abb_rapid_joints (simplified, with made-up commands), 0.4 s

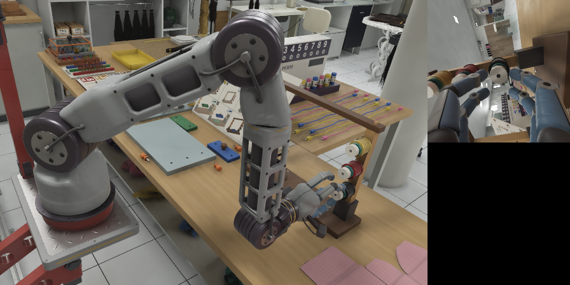R joints 48 52 124 -48 -87 -165, 801 -318 125, 100 -1 -1, -1 20 -98, 34, tips 19 -25 147, 18 25 147, -18 25 146, -18 -25 147. Torso joints 440. Base. Camera 119 -678 648, 54 67 -51, 81 -59 8
MoveAbsJ [48.2,51.8,124.4,-47.8,-86.8,-165.5], v10, fine, tool0;
g_MoveTo 34.2;
Set_thumb [18.7,-25.0,146.7];
Set_index [18.4,25.2,146.9];
Set_middle [-18.4,25.0,146.4];
Set_ring [-18.4,-24.7,146.7];
Set_torso [439.9];
Set_base [0.0,0.0,0.0];

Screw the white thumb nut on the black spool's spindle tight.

MoveAbsJ [48.1,52.0,124.4,-47.5,-87.0,-167.9], v10, fine, tool0;
g_MoveTo 24.5;
Set_thumb [18.7,-19.5,146.7];
Set_index [18.4,18.6,146.9];
Set_middle [-18.4,20.0,146.4];
Set_ring [-18.4,-18.7,146.7];
Set_base [0.0,0.1,0.0];
